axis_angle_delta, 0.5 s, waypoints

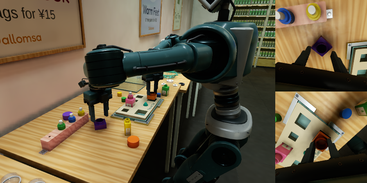R 333 -45 919, 0 1 -100, -54 -84 -1, 35. L 427 291 905, -1 1 -100, -23 -97 -1, 58. Base. Camera -37 808 1283, 44 -82 -36, -88 -48 1

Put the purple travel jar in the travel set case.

right position: -0.2 -0.1 -0.6; rotation: -0.02 -0.71 -0.70 0.7; gripper: 3.1
left position: 0.3 -0.1 -0.6; gripper: 4.8
